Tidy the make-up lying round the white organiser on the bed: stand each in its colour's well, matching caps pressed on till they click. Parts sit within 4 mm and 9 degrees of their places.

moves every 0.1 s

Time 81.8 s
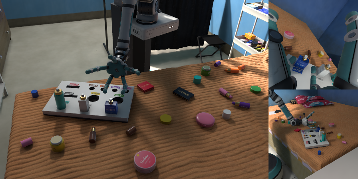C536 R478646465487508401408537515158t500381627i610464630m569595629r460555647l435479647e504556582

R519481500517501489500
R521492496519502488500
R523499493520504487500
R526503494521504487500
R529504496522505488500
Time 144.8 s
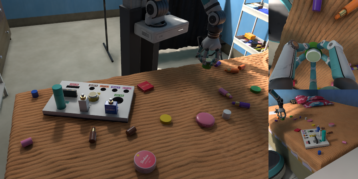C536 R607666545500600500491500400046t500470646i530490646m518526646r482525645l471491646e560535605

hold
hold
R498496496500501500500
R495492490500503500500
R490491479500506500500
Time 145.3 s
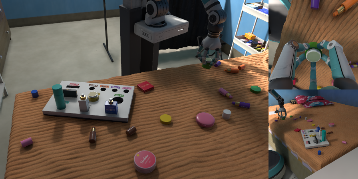C536 R606664542500600500488500401046t500470646i530490646m518526646r482525645l471491646e559535604

R485490467500510500500
R478491457500513500500
R472492452500515500500
R466492451500516500500
R463493452499516501500
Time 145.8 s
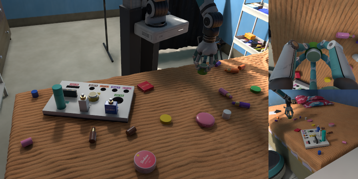C536 R591660517500600501462501407046t500470646i530490646m518526646r482525645l471491646e557539594

R460495454499515501500
R458495457499515500500i473510485r516478486l527508485
R455496460499515500500
R453497462499515501500
R451498465500515501500
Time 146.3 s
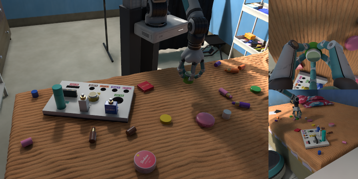C536 R567658494499600500437500422046t500470646i530491646m518526646r482525645l471491646e550544582

R449498468500514500500
R447498472499514500500
R446499474499514501500
R444500477500514501500
R443501480500514501500t500520490m484474485
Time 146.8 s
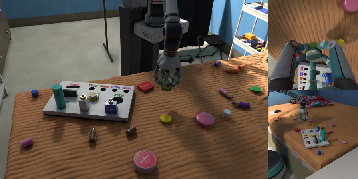C536 R537658479500600501419500442046t500470646i530491646m518526646r482525645l471491646e539551572

R442501484499514500500
R442501487499514500500
R441502490499513501500
R441504492500513501500
R441505496500513501500
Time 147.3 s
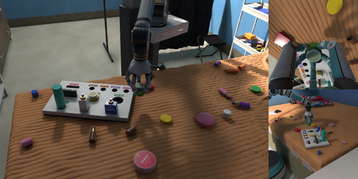C536 R504660473500600501406500465046t500470646i530490646m518526646r482525645l471491646e526559566

R442506499500513501500
R449506501499511501500
R459507503499509500500
R474507503500506500500
R486506502500503501500
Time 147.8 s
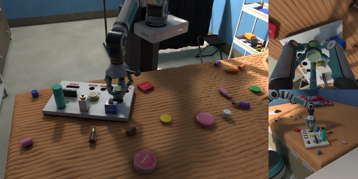C536 R482665474500600501402500481046t500470646i530490646m518526646r482525645l471491646e515566563

R495503501
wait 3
R500499501
Ri473511485m485474484r516479487
hold
R501498502
hold
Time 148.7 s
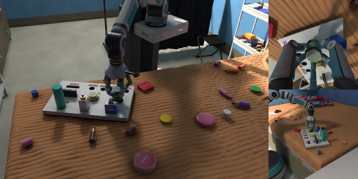C536 R481666474499600501402499482046t500470646i530491646m518526646r482525645l471491646e514566563

hold
hold
R500504501
R500509501499500500500
R500511501
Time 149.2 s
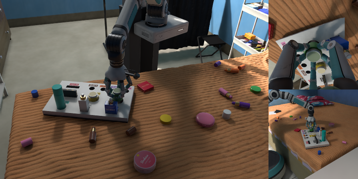C536 R482669474499600500402499482046t500470646i530491646m519526646r482525645l471491646e514567563

R500510501
R500509501
R500508501
R501508502
R501507501
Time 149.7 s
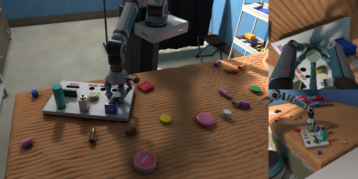C536 R482674474499600500402499482046t500470646i530491646m519526646r482525645l471491646e514569561

R500506501
R500505501
R500503501
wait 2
Rt500516493i478509489m488479489r513483491l521506490
Rt500505498i492503497m496492497r505494498l508502497
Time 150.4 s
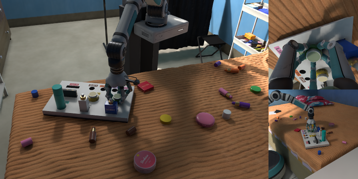C536 R482676474499600500402499482046t500470646i530491646m519526646r482525645l471491646e513570561

Rt500499500i500500501m500500501r500500501l500500501
Ri501500500m500501500r499500500l499500500
Rt500499500r500500499
Ri500500499m500500499r500500499l500500499
Rt500497499i502499499m502501499r499502499l498499499
Rt500492500i507498500m505505500r496506500l493497500
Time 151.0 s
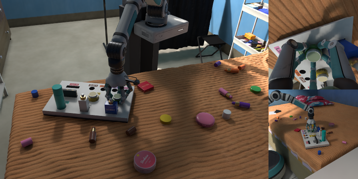C536 R482676474499600500402499482053t500466646i533489646m520529646r480528646l468490646e513570561

Rt500492500i509497500m506506500r495508500l491496500
Rt500494501i506498501m503504501r496505501l493498501
R500498501i502499501l497499501
R500492501r500500501
R500486501
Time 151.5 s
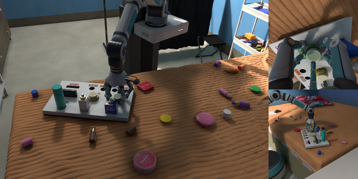C536 R482675474499600500402499482067t500459646i539487647m524533647r476534647l461487647e513570561

R502478500
R506473498499498500500
R520473494500495500500
R535477489500491500500
R547480486500488500500
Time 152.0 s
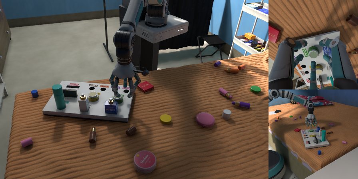C536 R493662470499600499404499472067t500459646i539487647m524533647r476533647l461487647e518565563

R554483485500486500500
R559486487500485500500
R560488489500485499500
R560489492500485499500
R560491494500485500500
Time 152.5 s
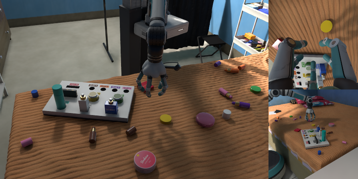C536 R525656463499600500416499446067t500459646i539487647m524533647r476533647l461487647e532564561

R561492496500485500500
R562493499500485499500
R562494501500486499500
R561494503500486499500
R561496506500485499500
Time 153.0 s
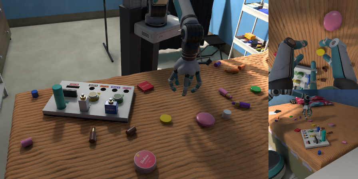C536 R559653463499600500434499425067t500459646i539487647m524533647r476533647l461487647e546564561

R561497508500485500500
R561497511500485500500
R560498513500485499500
R559499515500485499500
R559500516500485499500
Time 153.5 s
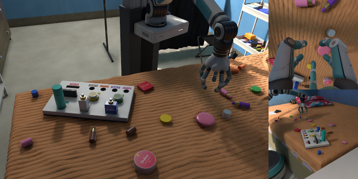C536 R593652469500600500459500409067t500459646i539487647m524533647r476533647l461487647e560565563

R559501519500485500500
R558501521500486500500
R556502523500486499500
R555503525500485499500
R555505527500485499500
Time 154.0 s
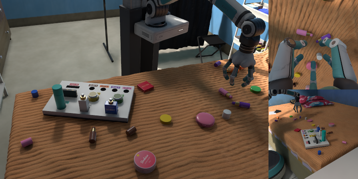C536 R625654481500600500486500401067t500459646i539487647m524533647r476533647l461487647e574568567

R554507529500486499500
R552509530500486500500
R551510531500486500500
R549515532501486499500
R546518531501487499500
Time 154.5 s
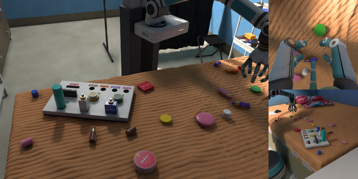C536 R654661498500600500513500401067t500459646i539487647m524533647r476533647l461487647e588573572

R538523525500489499500
R528524518500492499500
R516520509500496500500
R506514503
R501507500500500499500
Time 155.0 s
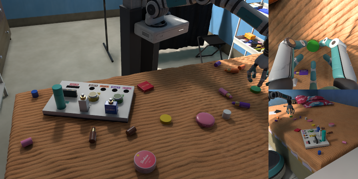C536 R665672504499600500523500403067t500459646i539487647m524533647r476533647l461487647e596581574

hold
hold
hold
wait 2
R497498499
hold
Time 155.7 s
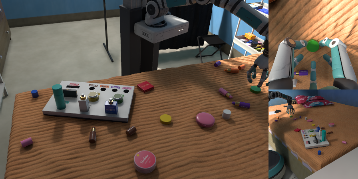C536 R665672504500600500522500403067t500459646i539487647m524533647r476533647l461487647e595581574

hold
hold
R499503501500498500500
R499508501500496500500
R499515501500493500500
